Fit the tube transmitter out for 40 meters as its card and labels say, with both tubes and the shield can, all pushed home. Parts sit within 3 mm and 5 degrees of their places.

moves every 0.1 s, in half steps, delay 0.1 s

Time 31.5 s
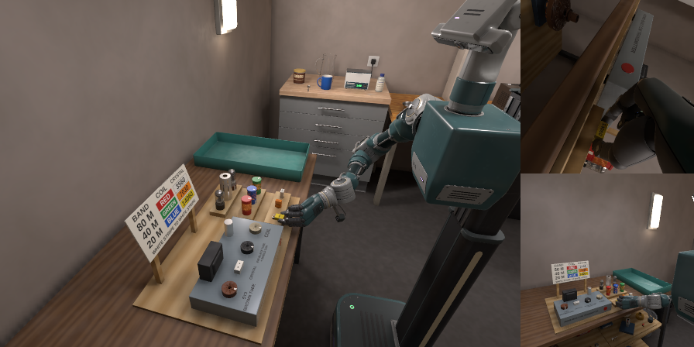C533 R516658428411535529469500405011t515528624i515562626m506544574r490540566l478539559e610635506

Rt500508498i501493497m500500497r500500497l501500497
Rt501509498i501493498
Rm500500497r500500497
Rm500500497r500500497l501500498
Rm500500497l501501498
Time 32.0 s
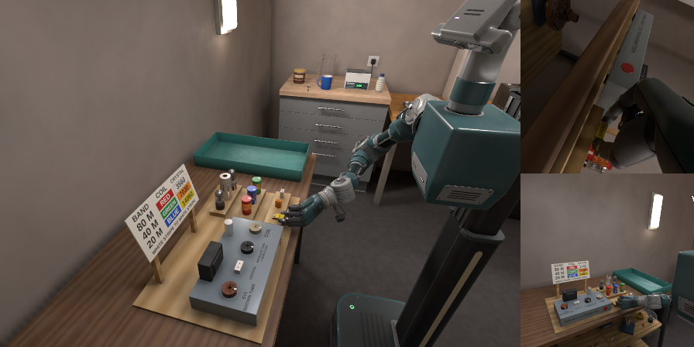C533 R516658428411535529469500405009t515528624i515561625m506544571r490540563l479539556e610635506

Rm500500497r500500497l500501498
hold
R502494498m500500497r500501498l500501498
R502486498
R502476498m500500497r500501498
R500466498
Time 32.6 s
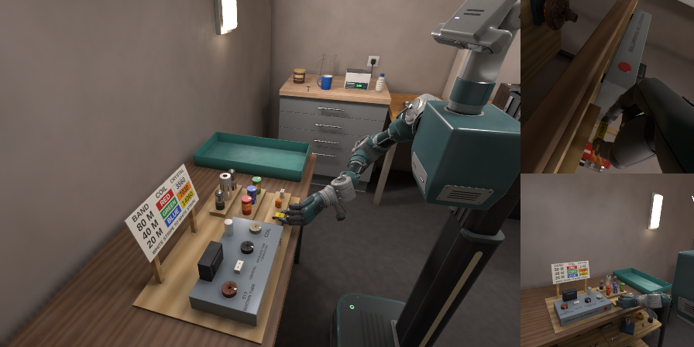C533 R517656428411535529469500405010t515529624i515561625m506545566r490541559l479541553e610635506

R498464498497502492500
R496466500494500479500
R496472500491498469500
R496478500490498463500r499501499
R496482498488500463500
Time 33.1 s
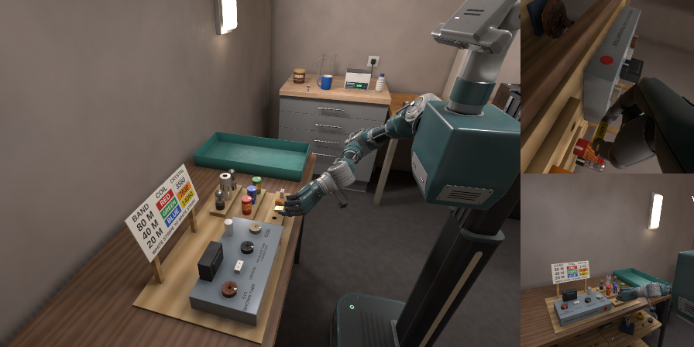C533 R516649428416547527469500405010t515529624i515561625m506545565r490541558l479541552e602629509

R496484498488500463500e452452515
R496486500488498463500
R494486501488498463500
R492486501488500463500
R492486499490500463500
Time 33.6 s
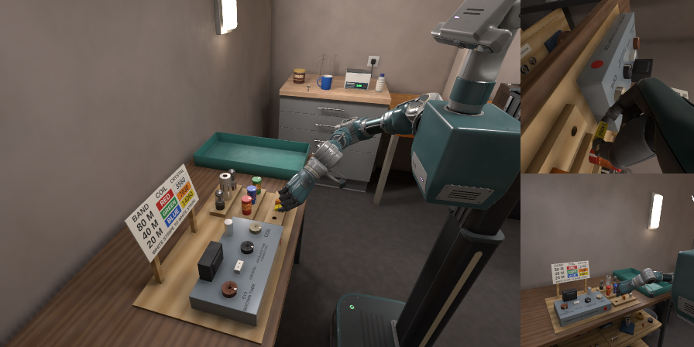C533 R515646428440578519470500405010t515529624i515561625m506545565r490542557l479541552e589617513

R490486499490498463500
R490488499488498463500
R488488501488500463500
R488492501488500463500
R488494501487498465500
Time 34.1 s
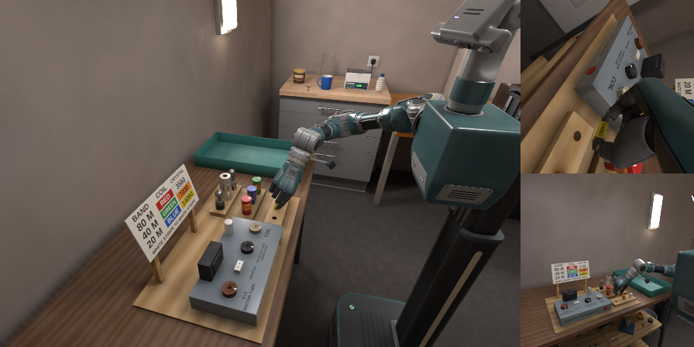C533 R512643429470595510470501404010t515529624i515561625m506545565r490542557l479541552e580609512

R488496501487498465500
R486500503490498463500
R486504501490500463500
R488508501489500465500
R492510501489500465500
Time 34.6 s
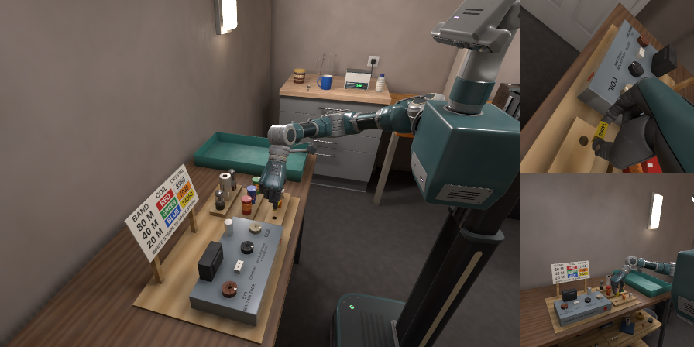C533 R510644429503600499471500404009t515529624i515561625m506545565r490542557l479541552e573607508

R492512501489498465500
R492516501489498465500
R494520499491500471500
R498520498496500483500
R500514498
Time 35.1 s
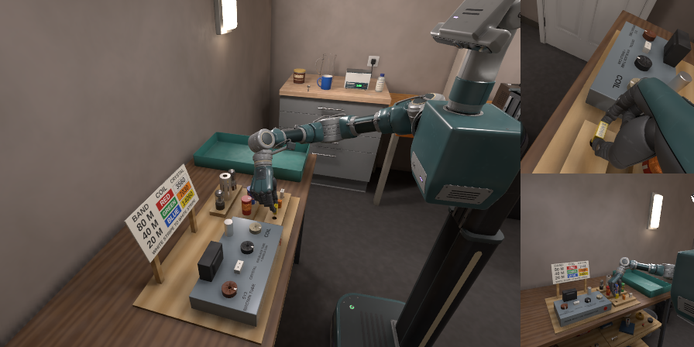C533 R509648430532594490472499404009t515529624i515561625m506545565r490542557l479541552e566609500

R502506498
hold
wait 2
R500500498
R498502500502502498500
R498504500
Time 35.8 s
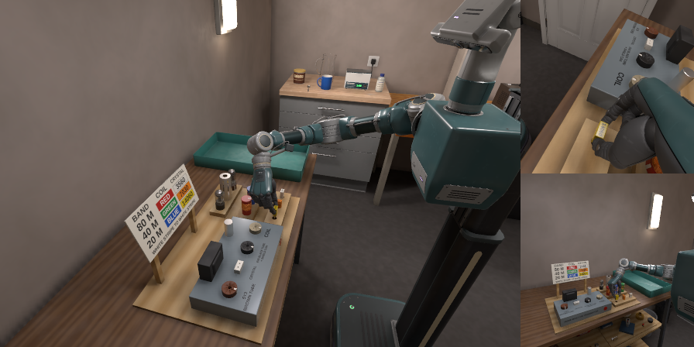C533 R508649430533594490472500404009t515529624i515561625m506545565r490542557l479541552e566610499

R498504500502502498500
R500506500
R500508498
R500510498
R500510498
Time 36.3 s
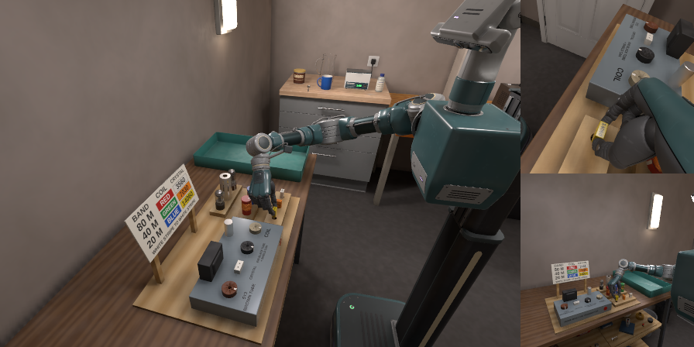C533 R508651430534593491471501404009t515529624i515561625m506545565r490542557l479541552e566610499

R502510498
R502510496
R502508496
hold
hold
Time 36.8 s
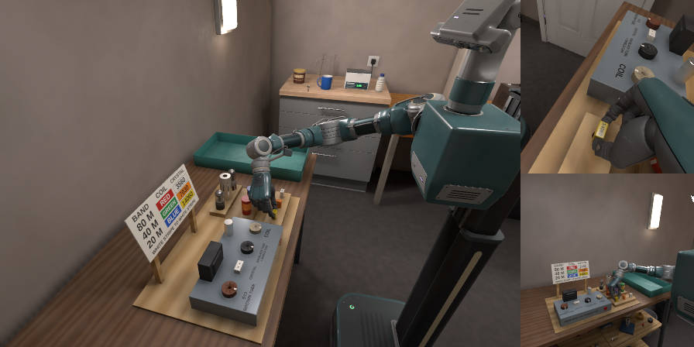C533 R508654430534593491471501404009t515529624i515561625m506545565r490542557l479541552e566611498

Rt500506499i501495499
Rt500502500i500498500
Rt500499500i500501500
Rt500499500
Rt500498500i500502500
Rt500497500i499502500
Rt500494500i499507500m500500502r500500501l500500501
Rt500494500i500509500m500501503r500500502l500499504
Rt500496500m500501504r500499506l500499503
Rm500499506l500500503
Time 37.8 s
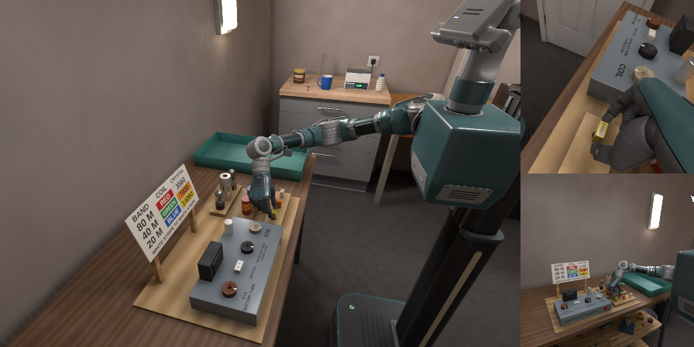C533 R508654430534593491471501404020t515522625i515569626m506545566r490542558l478541554e566611498

Rm500498504r500500504l500500503
Rm500500502r500500502l500500502
Rm500500502r500500502l500500502
R500498500m500500502l501500501
Rm500499503
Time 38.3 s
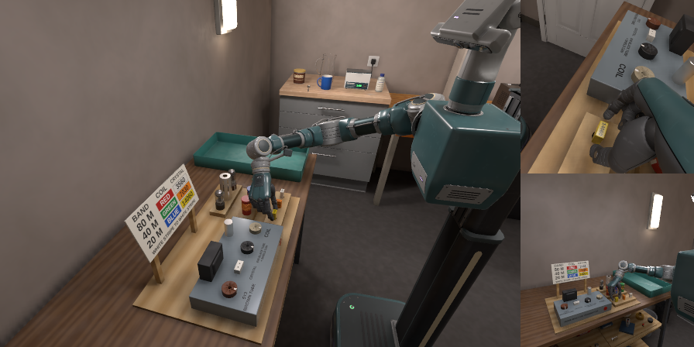C533 R508654430534593491471501404023t515520625i515573626m506544572r490541565l478540558e566611498

R502496500m500500502r500499501
R504494500l500499501
R504482500
R502468500
R503450506502504502500
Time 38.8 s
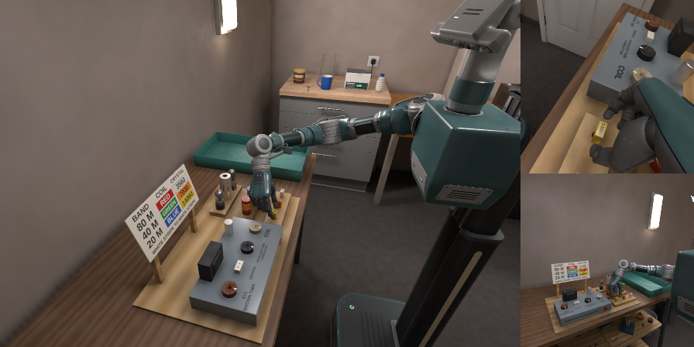C533 R508651431534594491471501404023t515520625i515573626m506544574r490540566l478539559e566611499

R506440517503506506500t500503500i499496500
R512440537503512510500t500506500i499493500
R515448554505516515500e543472557
R518476558505518515500t500502500i500496499e551480555
R517502550503514510500t500502500
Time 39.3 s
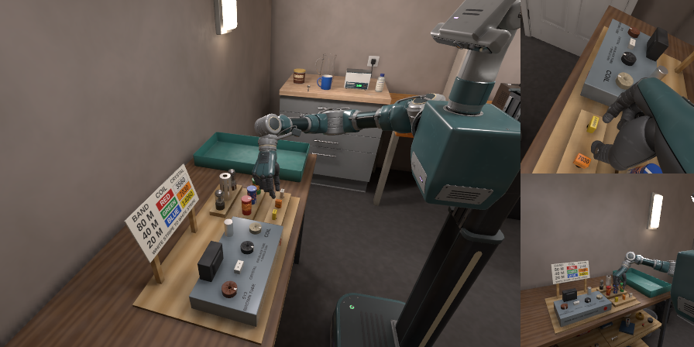C533 R510637440525597491462501408015t515526625i515567626m506544574r490540566l478539559e571605508

R511524531501508506500
R507530513
R504522502
hold
hold
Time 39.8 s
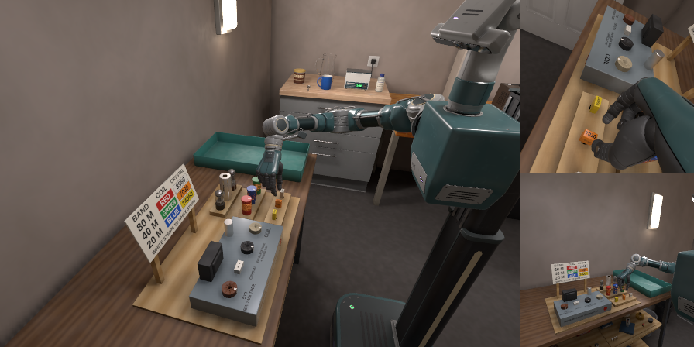C533 R512643447520597491457500410013t515527625i515566625m506544574r490540566l478539559e579605514

hold
R505514494500498500500
R507530493500496500500
R509540493500496500500
R509538495500496502500t500503500i500499501
R506532497t500505500i500496501
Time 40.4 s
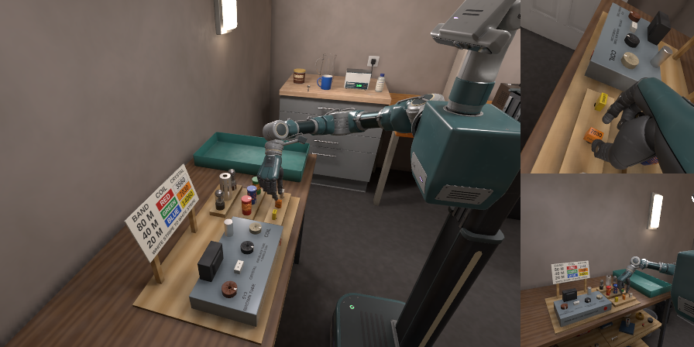C533 R513648446521597491459500409013t515527625i515566625m506544574r490540566l478539559e580608513

R504524496t500505500
R500514496t500505500i501493500
R500508498t500505500i501492500
Rt500505500i501492500
Rt500505500
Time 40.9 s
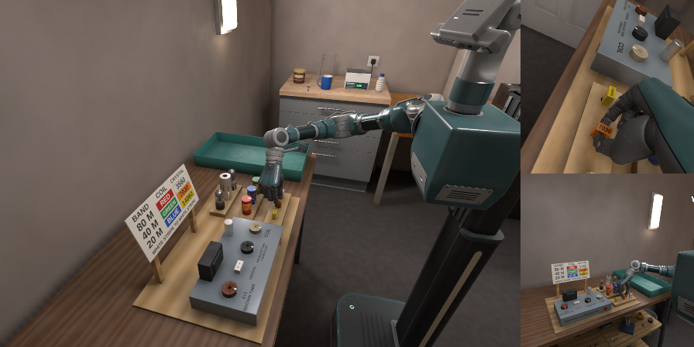C533 R513654445520598491460500408003t515533625i516559626m506544574r490540566l478539559e581610513

Rt500504499i501494498m500500499
Rt501508497i502491496m500500497r500500497l501501498
R502498498
R502484498t501511497i502489497m500500497r500500497l501501497
R501464494m500500497r500500497
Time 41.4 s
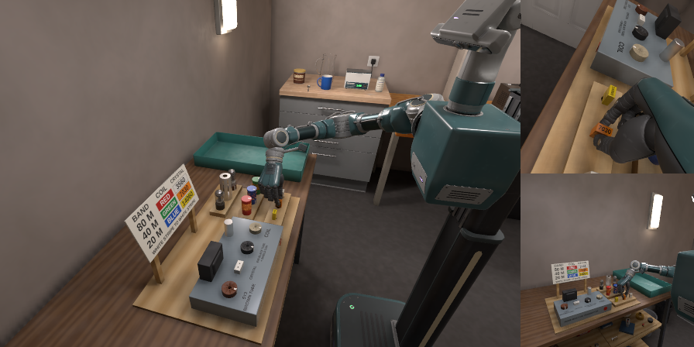C533 R513654446520598491460500408001t515534625i516557626m506544572r490540564l479540558e581610513

R494448479
R488440463500504500500m500500497r500500497l500500498
R480444442500516500500e465480484
R475454429500528500500m500500497r500501497l500500498
R477466433500534500500
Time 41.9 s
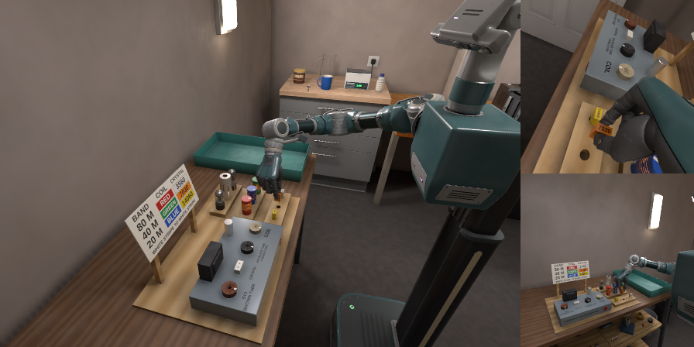C533 R511642438520598490455500411001t515535625i517557627m506544568r490540560l479540555e576606511

R480476440500538500500m500500497l500501498
R481482446498540500500
R483484448498538500500m500501499r500501499
R483486446500538502500
R481486446500540502500
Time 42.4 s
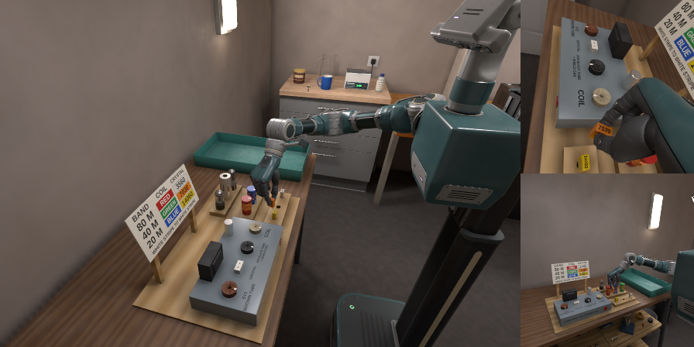C533 R504635423516597484428500431001t515535625i517557627m506544565r490541558l478541553e569605506

R481488446500540500500
R484490444500538500500
R484492444500538500500
R481492446500538500500
R481492446500540500500
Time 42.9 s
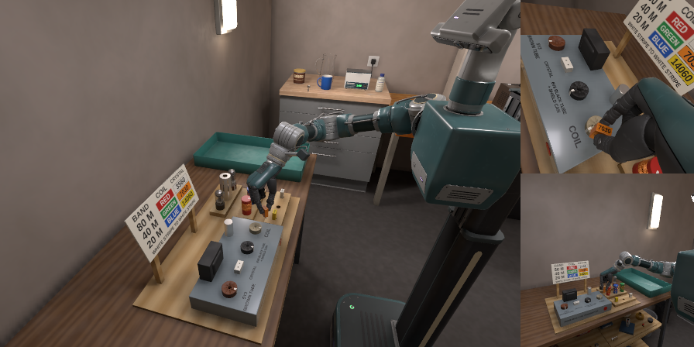C533 R499632408509598480408500460001t515535625i517557627m506545565r490542558l478541552e560606496

R482494444500540500500e464500442
R482494444500538500500t503510497r500501500e464498438
R482496444500538500500e467498432
R484498444500538500500
R482498442500538502500
